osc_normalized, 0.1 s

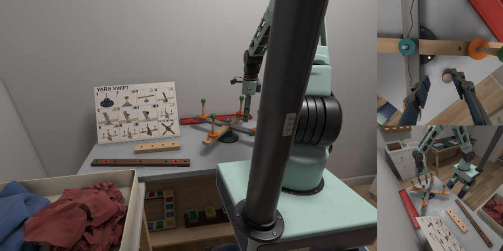R 518 -108 115, 0 0 -100, 88 -47 0, 50. Base. Camera -299 287 487, 89 -11 -44, -14 -99 -3

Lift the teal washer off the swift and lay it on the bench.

[-0.008, 0.089, 0.079, 0.000, -0.007, -0.240, 0.28, 0.000, 0.000, 0.000]
